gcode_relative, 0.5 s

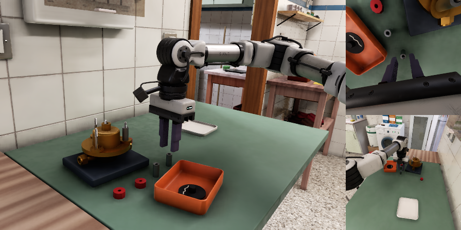R 671 104 919, 0 1 -100, 98 -18 0, 28. Base. Camera 322 626 1183, 53 -80 -29, -83 -56 5

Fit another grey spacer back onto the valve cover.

G91 G1 X-0.3 Y-0.8 Z-13.3
